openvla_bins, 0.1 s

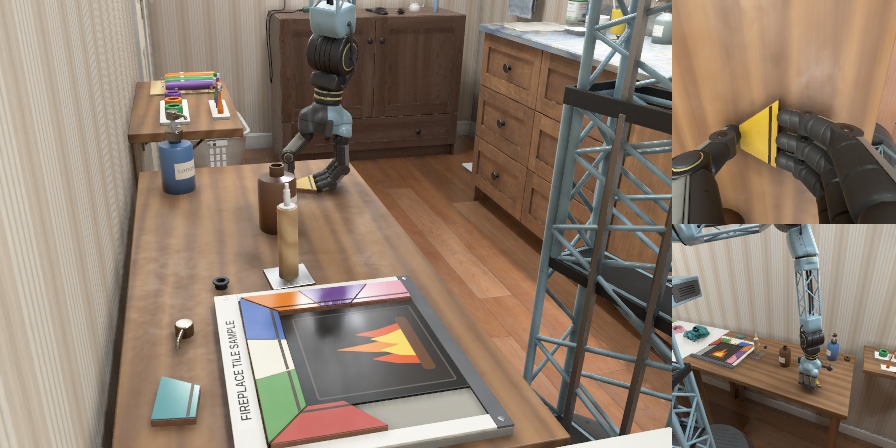R -38 -94 1439, -11 91 39, 98 4 18, 45, tips 0 -68 178, 30 0 169, 0 -1 169, -30 -1 169. Camera 514, 1 -91 -41

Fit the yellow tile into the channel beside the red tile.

130 121 122 128 126 127 50 128 128 128 128 128 128 128 128 128 128 128 128
